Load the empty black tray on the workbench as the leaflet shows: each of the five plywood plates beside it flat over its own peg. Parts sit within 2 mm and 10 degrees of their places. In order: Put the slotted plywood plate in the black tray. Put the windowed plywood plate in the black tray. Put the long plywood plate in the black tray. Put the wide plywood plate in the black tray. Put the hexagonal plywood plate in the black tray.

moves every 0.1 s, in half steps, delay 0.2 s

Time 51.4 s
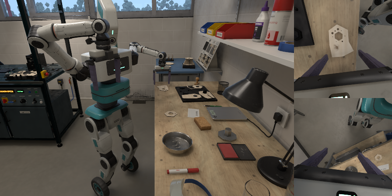C524 R449576456499600500562501579128e376519466 L531648655499600500400499491128e466565689

L500514500
hold
hold
L500500500500498500460
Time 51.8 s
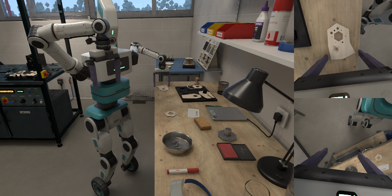C524 R450576456499600500562501579128e376519466 L531652655499600500400499491128e467565689

L500500500500498500460
L500500500500500500460
hold
L500500500500500500460
L500500500500500500460
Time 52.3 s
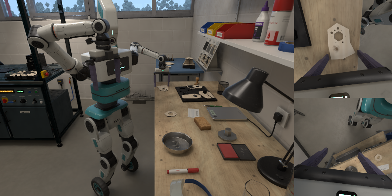C524 R450576456499600500562501579128e376519466 L531652655499600500400499490103e467565689

L500500500500500500490
L500500500500500500490
L500500500500500500490
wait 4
L502474499500504500500
L506446494500510500500e496502500
L516434484500532500500
L528440474500556500500
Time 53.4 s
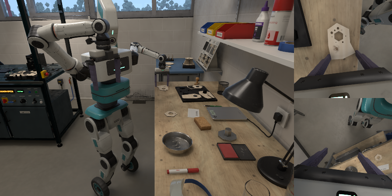C524 R450576456499600500562501579128e376518466 L531648655499600500400499492103e466565689

L537464468501572502500
L541488464500580500500e564514494
L543498463500582500500
L543500463500582500500
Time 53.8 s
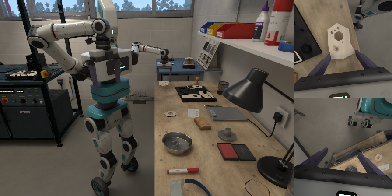C524 R450576456499600500562501579128e376518466 L538638649499600500407499536103e476566689

L542500461500582500500
L543500460499582498500e558512484
L543500463499582498500e555516483
L541500464500584500500e556514480
